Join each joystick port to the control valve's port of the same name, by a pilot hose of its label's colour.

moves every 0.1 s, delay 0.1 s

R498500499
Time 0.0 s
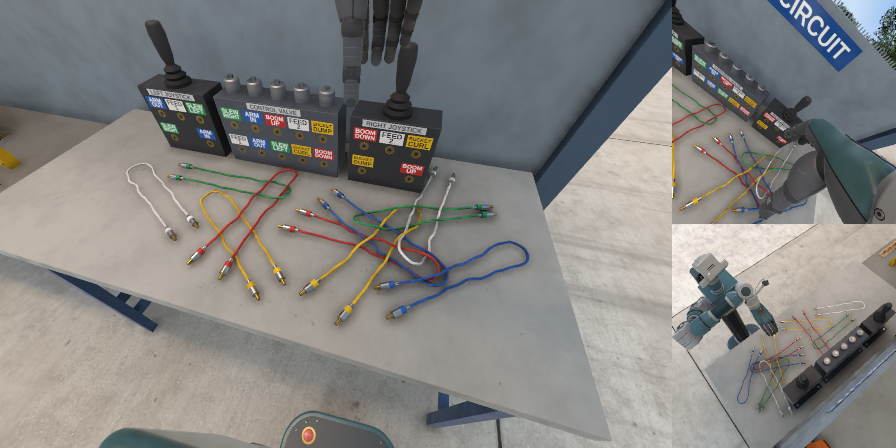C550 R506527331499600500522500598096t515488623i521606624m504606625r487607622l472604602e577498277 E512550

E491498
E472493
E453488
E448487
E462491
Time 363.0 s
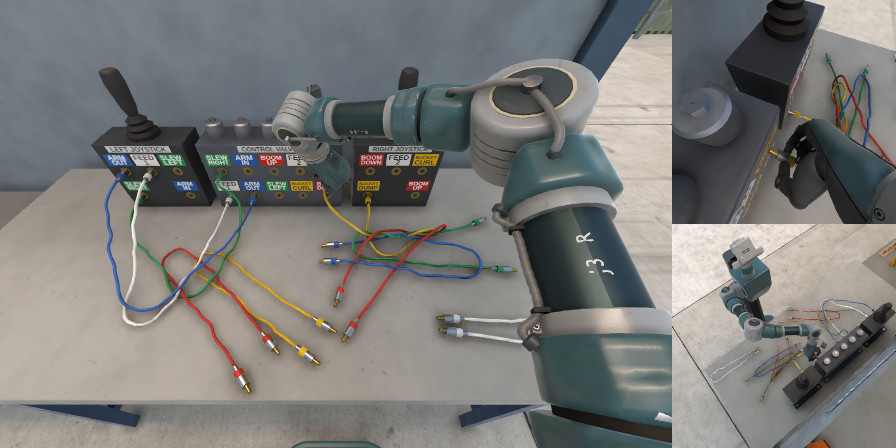C547 R491600381465585540593538501001t517538605i518562607m506546562r490544556l478542551e547531313 E500547

hold
R500497501
hold
hold
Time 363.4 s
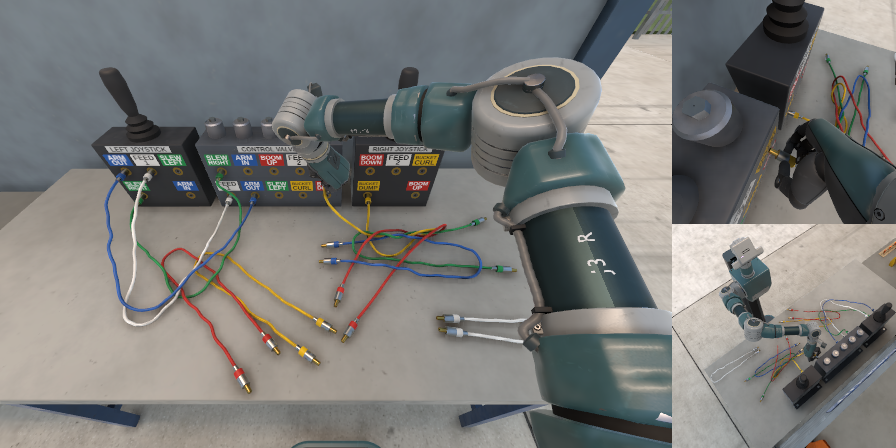C547 R491599382465585540593538501001t517538605i518562607m506546562r490544556l478542551e547531313 E500547

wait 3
R499500499
R499502497
R499503497
R499503498
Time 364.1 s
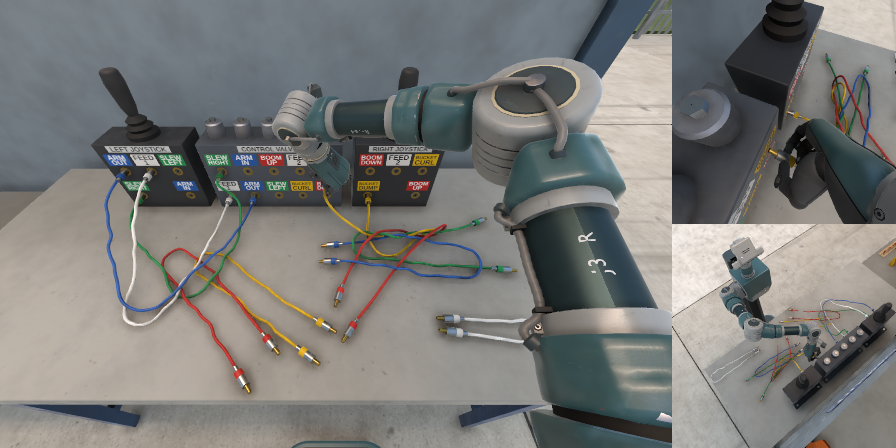C547 R491600381465584541593538501001t517538605i518561607m506546562r490544556l478542551e547531313 E500547

R499502500
R498501501
R498500502
R499499502
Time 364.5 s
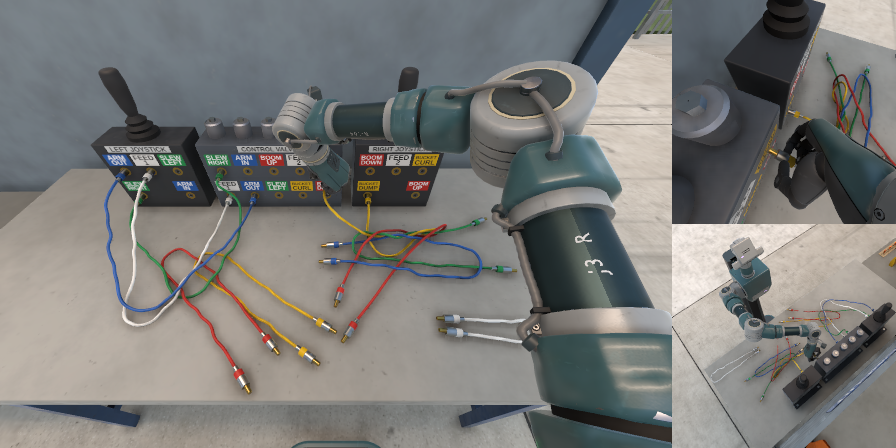C547 R491601381465585540593538501001t518538605i518561607m506546562r490544556l478542551e547532313 E500547

hold
R500498501
hold
hold
R500497501497498500500
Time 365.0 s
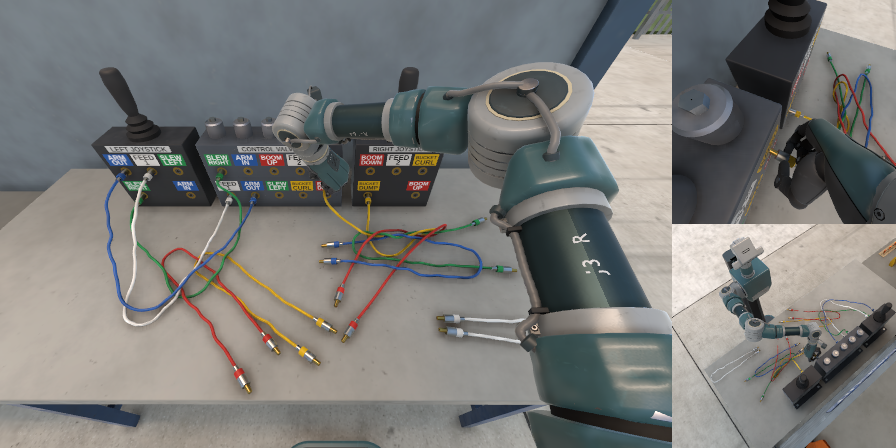C547 R491601382465585540593538501001t517538605i518562607m506546562r490544556l478542551e547532314 E500547

R501497501494495500500
R502496501493494500500
R501496501494495500500
R501497501496497500500
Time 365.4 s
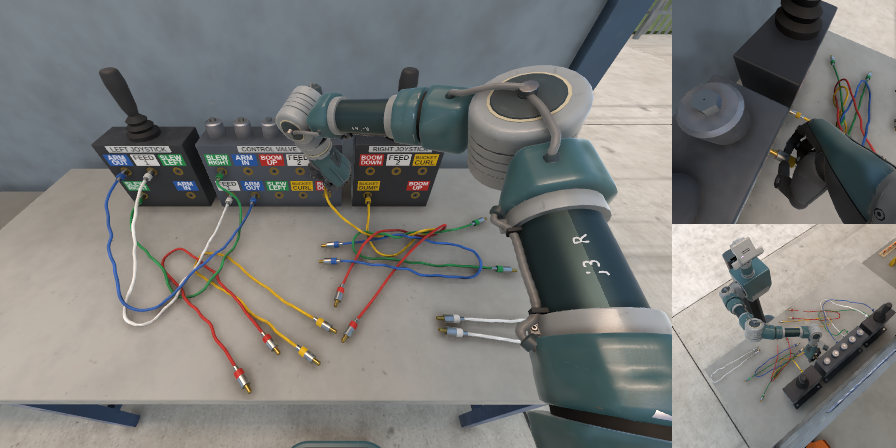C547 R491600382463587531592538504001t517538605i518561607m506546562r490544556l478542551e547533314 E500547

R500498501
hold
hold
R499497501503503500500
R498495500506505500500
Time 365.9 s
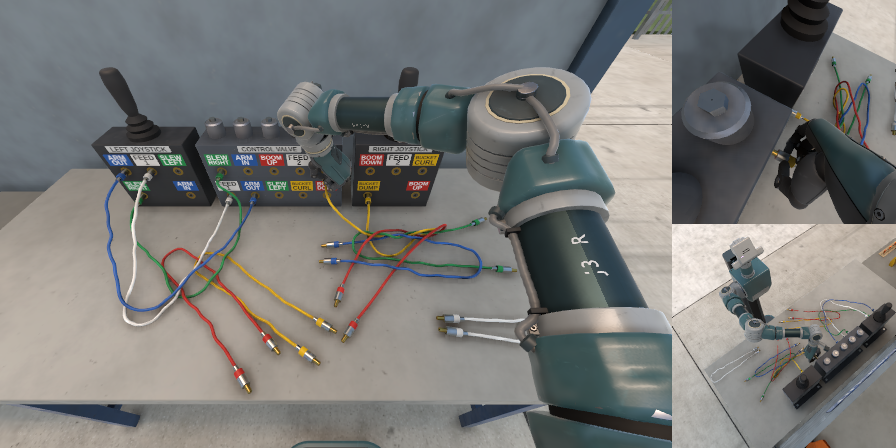C547 R491600382462588528592538505001t517538605i518561607m506546562r490544556l478542551e547533314 E500547

R499494500508506500500
R499493500507506500500
R499493503505504500500
R499494506t507525481
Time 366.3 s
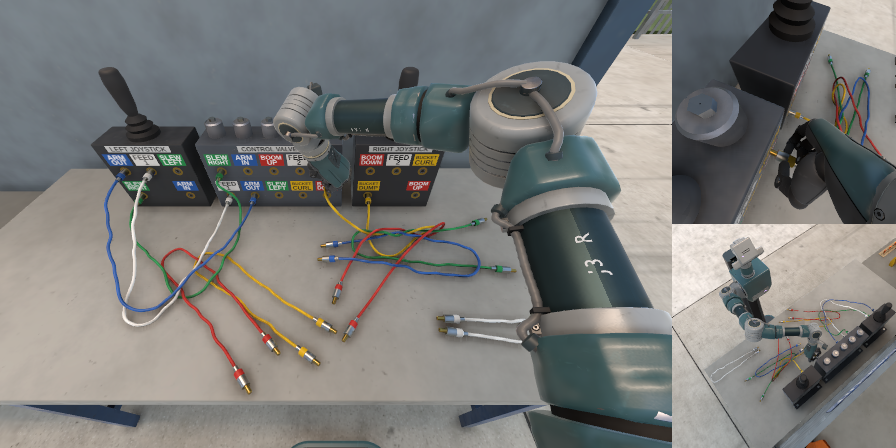C547 R491600382465585538593538501001t517538605i518562607m506546562r490544556l478542551e547532313 E500547

R499494508
R498495508
hold
hold
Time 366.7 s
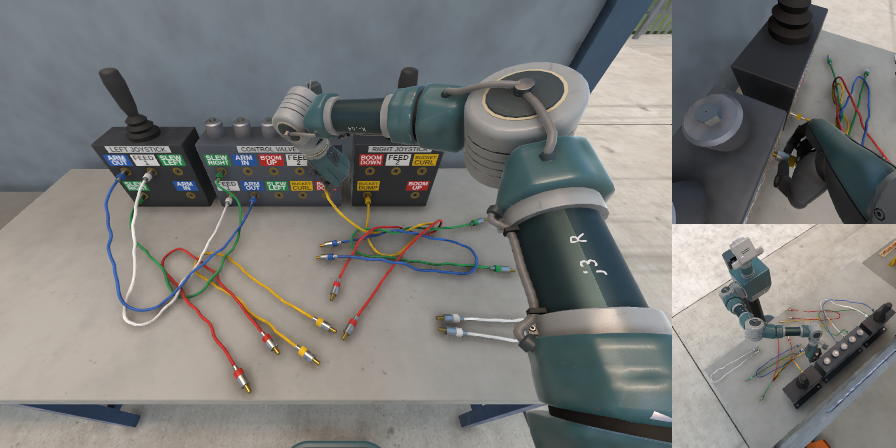C547 R491599384465585540593538500001t518538605i518562608m506546562r490544556l478542551e545532314 E500547

R500496500
R501496496
hold
hold
